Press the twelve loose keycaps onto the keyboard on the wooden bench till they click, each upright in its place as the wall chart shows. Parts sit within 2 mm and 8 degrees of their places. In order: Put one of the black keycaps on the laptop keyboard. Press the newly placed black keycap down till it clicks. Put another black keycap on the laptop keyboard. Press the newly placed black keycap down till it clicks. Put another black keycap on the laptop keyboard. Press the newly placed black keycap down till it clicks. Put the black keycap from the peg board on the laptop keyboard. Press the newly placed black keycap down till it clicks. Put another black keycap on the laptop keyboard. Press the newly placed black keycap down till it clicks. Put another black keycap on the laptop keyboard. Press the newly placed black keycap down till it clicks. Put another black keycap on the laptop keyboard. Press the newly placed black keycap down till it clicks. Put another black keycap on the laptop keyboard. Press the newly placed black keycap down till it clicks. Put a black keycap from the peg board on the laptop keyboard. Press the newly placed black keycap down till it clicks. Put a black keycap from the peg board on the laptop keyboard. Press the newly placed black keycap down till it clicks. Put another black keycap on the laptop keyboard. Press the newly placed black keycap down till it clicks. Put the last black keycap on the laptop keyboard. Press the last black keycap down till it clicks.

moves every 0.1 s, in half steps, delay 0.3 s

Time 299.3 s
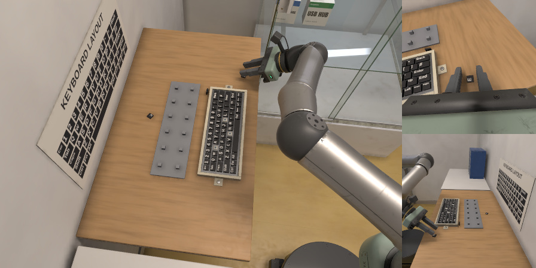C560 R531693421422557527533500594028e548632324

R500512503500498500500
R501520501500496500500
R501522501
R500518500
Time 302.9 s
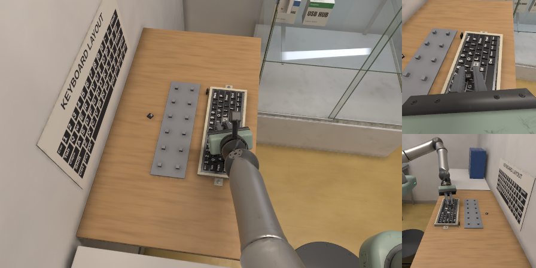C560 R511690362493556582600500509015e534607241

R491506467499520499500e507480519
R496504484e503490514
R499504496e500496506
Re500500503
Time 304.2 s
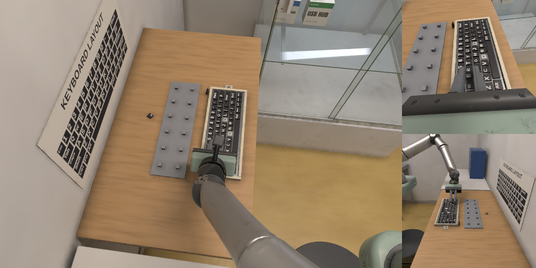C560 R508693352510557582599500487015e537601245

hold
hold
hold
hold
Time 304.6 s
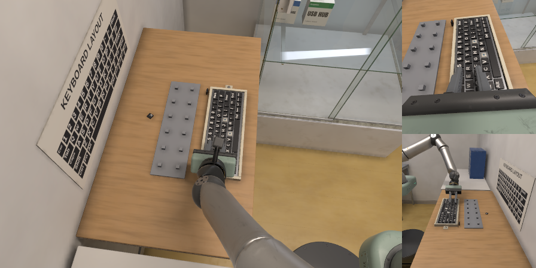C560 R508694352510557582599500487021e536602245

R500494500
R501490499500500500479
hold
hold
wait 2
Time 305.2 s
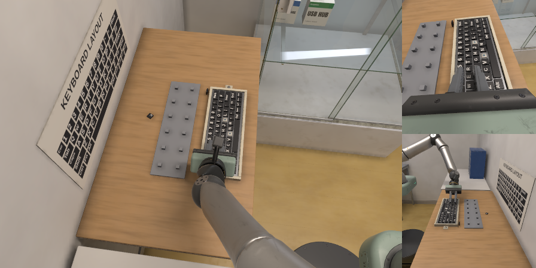C560 R508693352510557582599500487000e537600245

R499508499
R499516499
R499524499
R500534497
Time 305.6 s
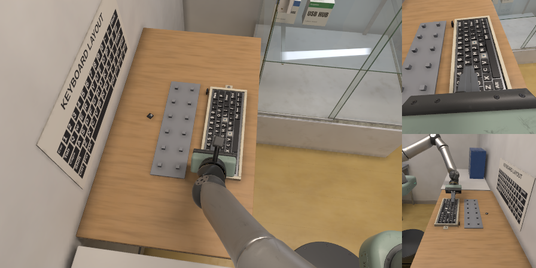C560 R508694352510557582599500487000e536601245

R499536496
hold
hold
R500534500
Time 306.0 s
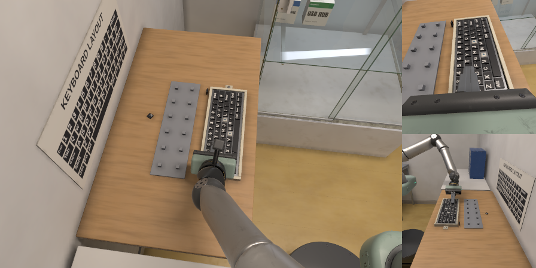C560 R508694351510554583599501487000e535604243

R500530500
R500512500
R496492501492498500510
R486478511493492501500
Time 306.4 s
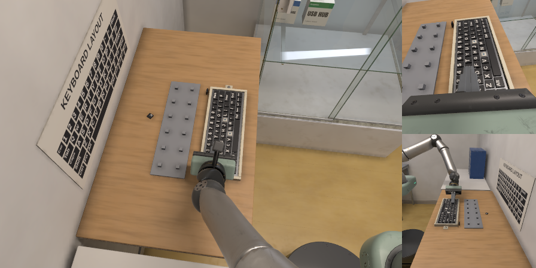C560 R508694351511554584599501487000e535604243

R471470519493482501509
R456478526492472500500
R446484533492468500509
R441490534493466498500
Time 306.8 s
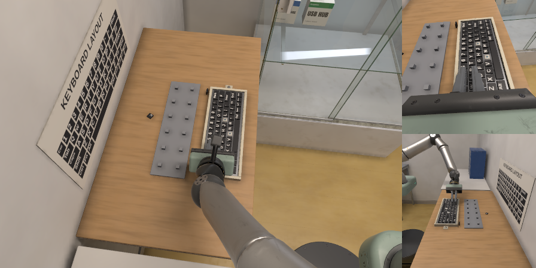C560 R504691353505557582600500494018e538599246

R440494533493464498500
R441498534492464500500
R441500534492464500500
R440502533493464498500
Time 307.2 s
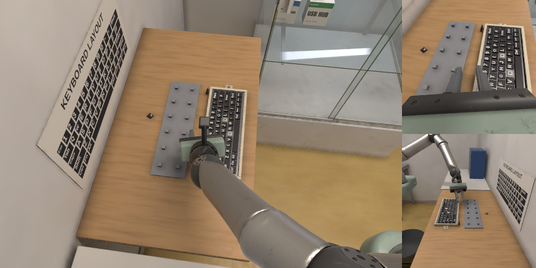C560 R491688360485562577598499520027e538596255

R440502533494464497500
R441504534493464496500
R443508533493464496500
R443508533493466496500
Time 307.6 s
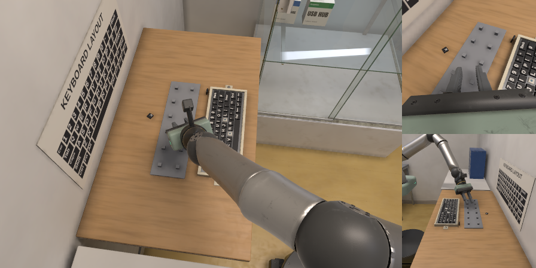C560 R478688368466567567589500546027e539594270

R444510529493468496500e556508645
R446508533494468497500e557530637
R446516527494468497500e555554633
R457514525494474497500e546560608
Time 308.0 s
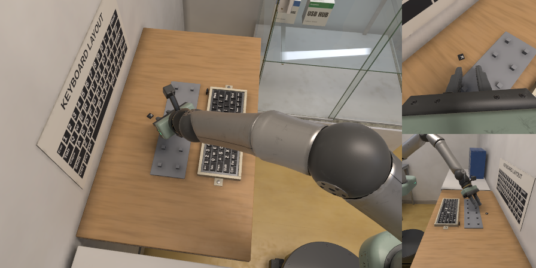C560 R466690375454571553575499567027e549593300

R470510518496480498500
R483506508497488500500
hold
R499502499500498500500
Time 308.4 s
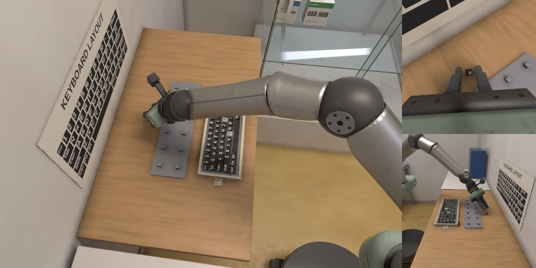C560 R456692380446574541560500580027e559605323

hold
hold
hold
hold
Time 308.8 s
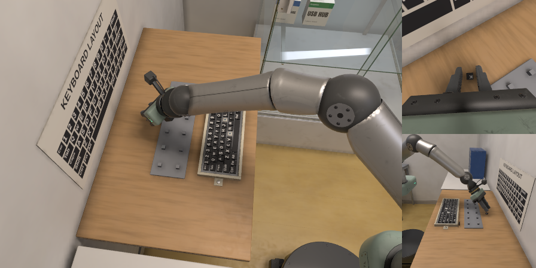C560 R455693381445574539558500582027e560606325

R500512500
R500522500500502500500
R499522499
R499516499
R501510501
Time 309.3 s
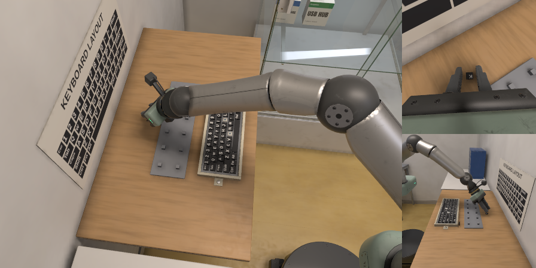C560 R455696381446574539559500581027e559607325

R500506500
hold
R500502500
R500502500500500500473
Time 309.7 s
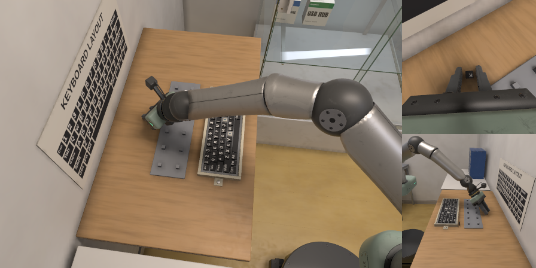C560 R455698381446574539559500581027e557608324

hold
R500500500
hold
R500498500
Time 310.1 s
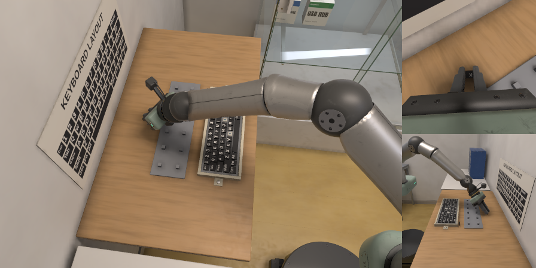C560 R455698381446574539559500581015e557609324

R500488500
R501476501500502500500
R508474500499510499500
R516478499499520499500
R523484498500530500500
R530488499500536500500
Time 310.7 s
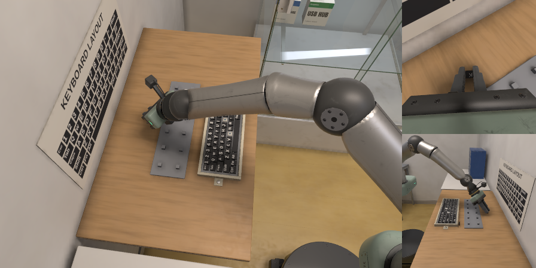C560 R455695381446574540560500580015e558606323

R533490499501538499500
R531492501501538499500
R530492499500538500500
R531494498500538500500
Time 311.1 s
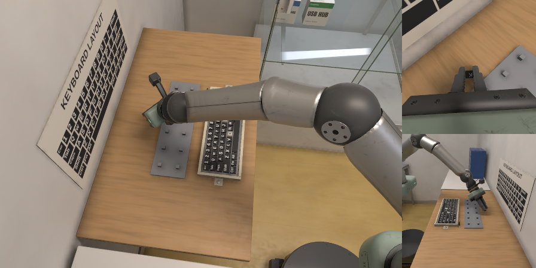C560 R461692380457574551577501564015e552599312

R531496498500538500500
R531496498500538500500
R533496499501538499500
R531498498501538499500
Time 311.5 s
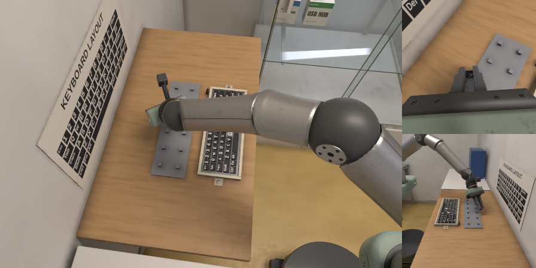C560 R468690380473574561592501539015e548598304

R530498496499538499500
R533498496499540499500
R533498496500538500500
R530500496500538500500
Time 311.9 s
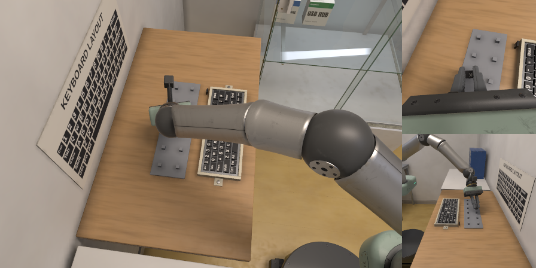C560 R475689380492574567599500511015e546599301

R531500498500538500500
R534500498500538500500
R533498496500538500500
R531500498499538499500
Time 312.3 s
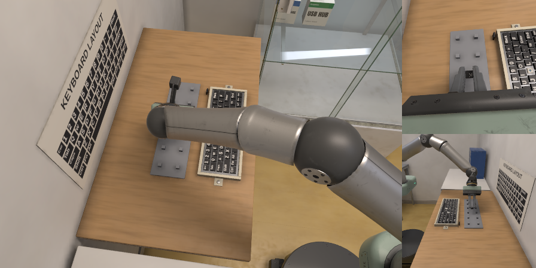C560 R482689379512574566598500481015e543603300

R531500498499538499500e487528504
R533500496500538500500
R531500495501538499500
R530502496501538499500
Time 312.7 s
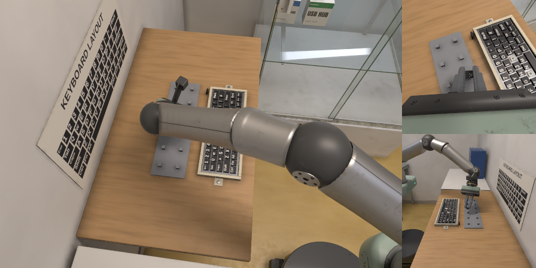C560 R489689379531575559588500453015e541608301

R530502496500538500500e504530530
R531502495500538500500e511528537
R533502496500538500500e509530536
R531502495500538500500
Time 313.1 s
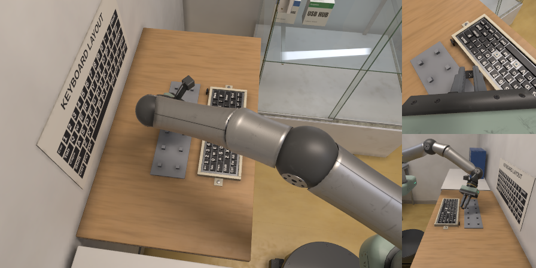C560 R496689377547574548571500430015e540614305

R531502495500538500500
R531504495499538499500
R530506496499538499500e512538530
R530506496500538500500e513534531
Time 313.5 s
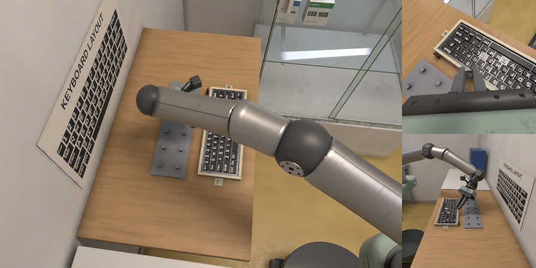C560 R503689376559574532548501412015e542620311

R531506495500538500500
R530506494500538500500
R528506495500536500500
R527508496500532500500
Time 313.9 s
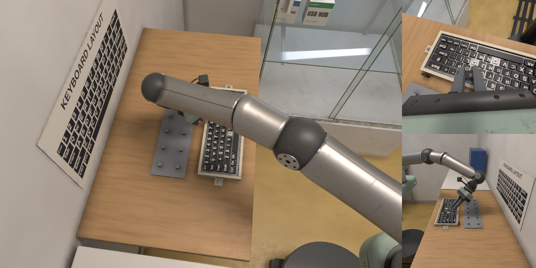C560 R510690376565574514520500402015e544628318

R520508495500526500500
R514504497499520501500
hold
R503500500499502499500
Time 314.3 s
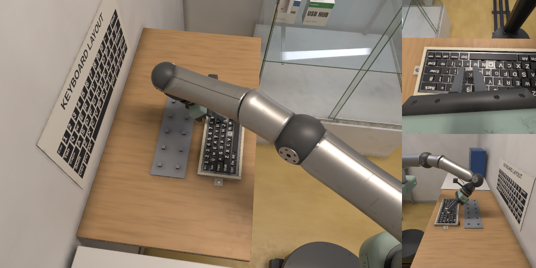C560 R516692374567574496494500400015e547631322

hold
hold
hold
hold
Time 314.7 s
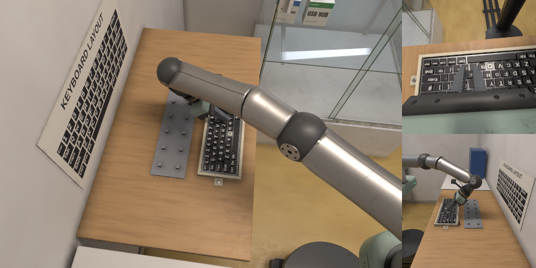C560 R517692374566574491487500401015e547633323

R499508501
R499516501501502501500
R500514500
R500506500500500500510
R499502501500500500506
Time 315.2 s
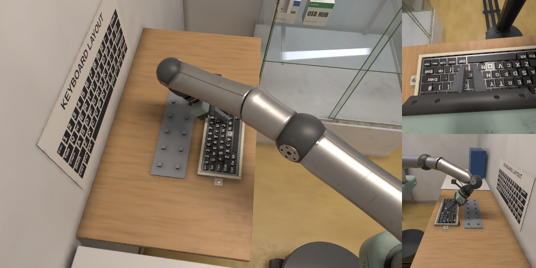C560 R517693374566574491487500401015e547634323

hold
hold
hold
hold
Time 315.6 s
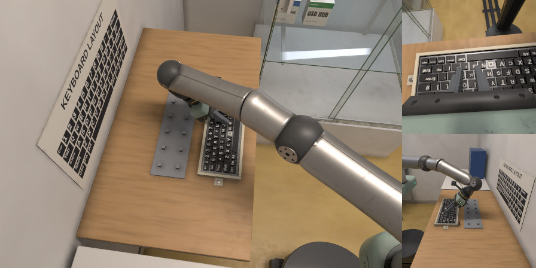C560 R517695374566574491487500401021e547635323

R501496499
R501492499500500500479
R500492500
hold
hold
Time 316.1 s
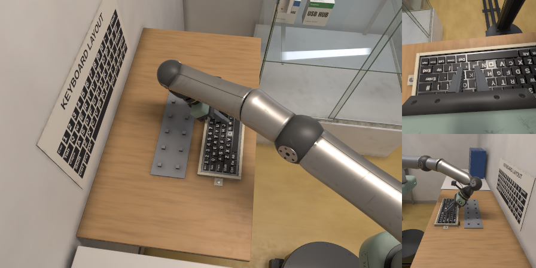C560 R517694374566574491487500401021e547634323

R500502500
R500508500
R499514501
R497524500
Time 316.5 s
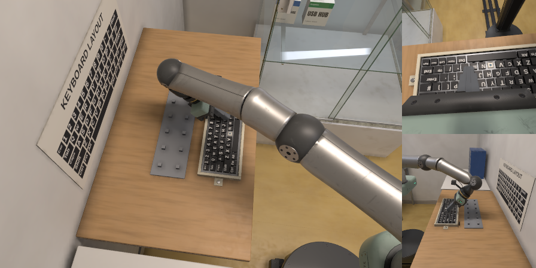C560 R517694374566574491487500401000e547634323

R497534500
R497534500
hold
hold
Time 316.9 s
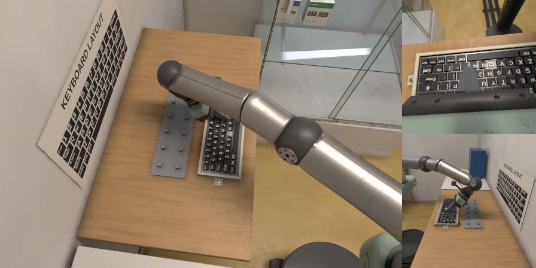C560 R517695374566574492486501401000e547638323

R497512500
R497492500497496503510
R497480503498490504500
R497474508501482504518
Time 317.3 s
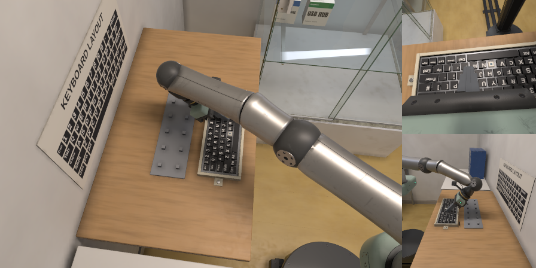C560 R517695374567574491486501401000e547638323

R495484513500472506500
R493492513500464506509e513434493
R494492514500462506500e513438493
R494492517500462506500
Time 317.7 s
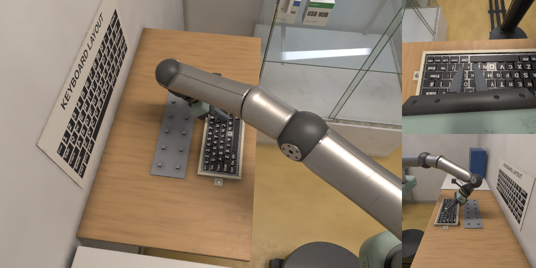C560 R516691376566575500500500400018e548627322

R493494515500462506500
R493494513500462506500
R494496514497464506500
R494496514497464506500
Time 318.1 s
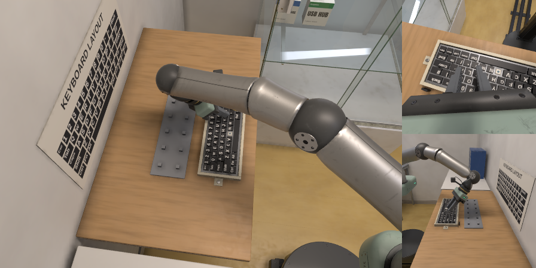C560 R515690379560578519529500404027e550614320

R493498515498462504500
R491498514498462504500
R493498515497464506500
R494498514496464504500
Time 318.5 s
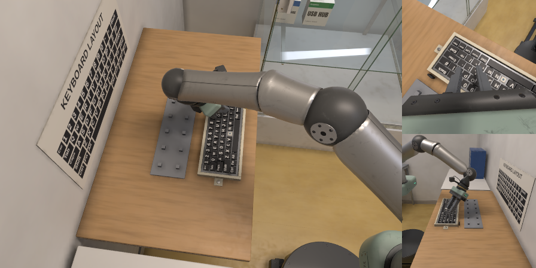C560 R513689382549580533556500417027e554605318

R493498513496462504500
R491498514496462504500
R493498515497464503500
R491500514497462503500
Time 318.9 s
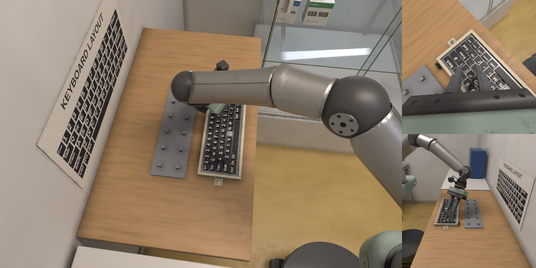C560 R512688385536583543577500436027e559598318

R493500513494462503500
R494500514494464503500
R491502514496464501500
R490500513496462501500
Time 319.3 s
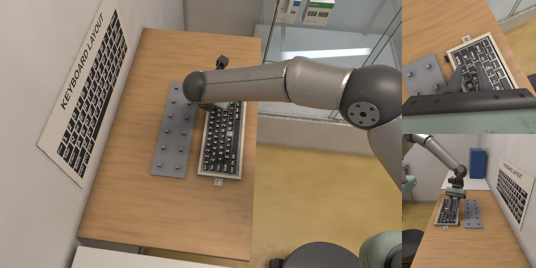C560 R510688388520585548592500461027e565593319

R493498513496462501500
R493502513494464500500
R490502513494462500500
R493502513494462500500
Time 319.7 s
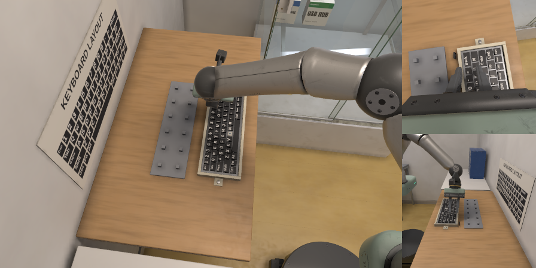C560 R508688391506587549599500489027e570590322

R493500513494464500500
R493502513494464500500
R493502513494462500500
R491502511494462500500
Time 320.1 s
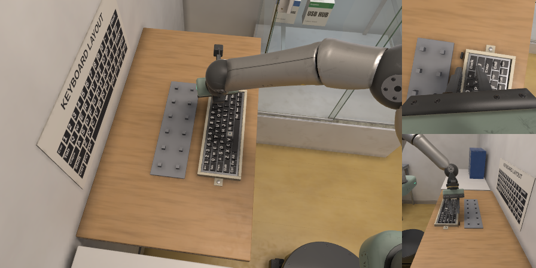C560 R506688394493589545598499517027e577590327

R491502511496462498500
R491504511496462498500
R491504511496462498500
R493504510494464497500
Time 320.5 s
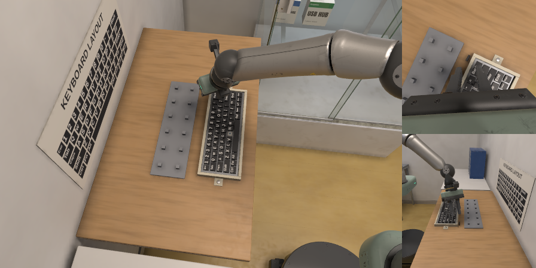C560 R504689397481591538589500545027e584593333

R491504511496464496500
R491506511497462497500
R493506510497462497500
R493506510497462497500
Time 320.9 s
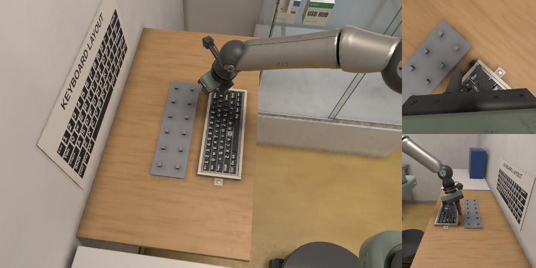C560 R502690399474592528573500568027e590600340

R493508510496462496500
R493508510497462494500
R494508508499464496500
R494508508499468496500
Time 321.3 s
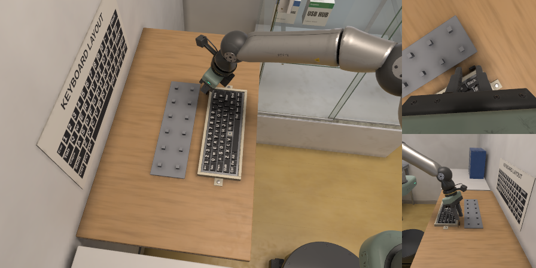C560 R501691401470594517550500587027e592609346

R496506507500474497500
R496504504499480499500
R499502501
hold
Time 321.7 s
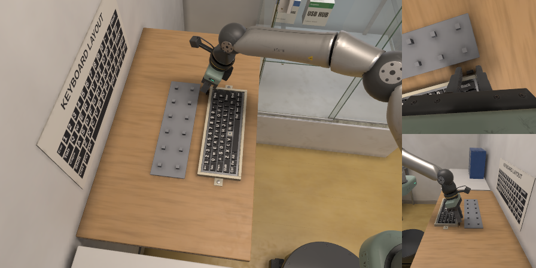C560 R499693403470595509527500596027e591617348

R499500499
hold
R500502500
R500510500501498499500
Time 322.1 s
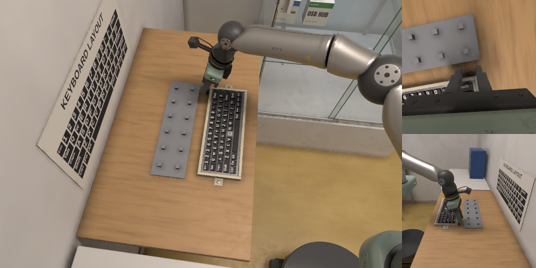C560 R499693403470595507523500597027e590619349

R500520500
R499522499
R500518500
R500510500
R500506500
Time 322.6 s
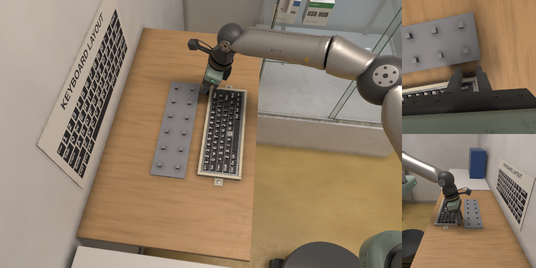C560 R499696403470595507523500597027e589621349

hold
hold
R501500501500500500473
hold
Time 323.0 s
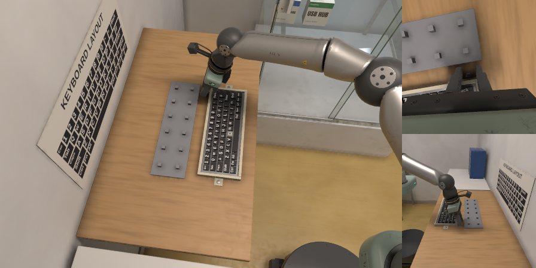C560 R499698403470595507523500597027e589621349

hold
hold
R497498500
R499486499
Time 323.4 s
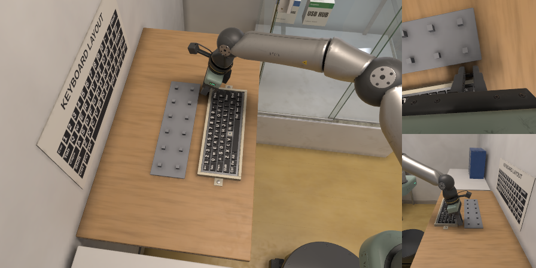C560 R499698403470595507523500597015e589621349

R501476501500500503500
R508470509503500509500
R515474516504498516500
R524480522505498526500
R528488526505498531500
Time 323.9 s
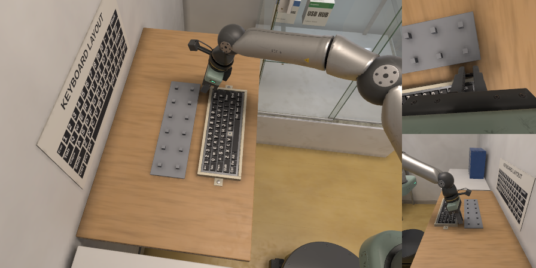C560 R500694404467594508523499597015e592619349

R529492527506498533500
R528496529506498533500
R531500529506496533500
R531502529508496534500
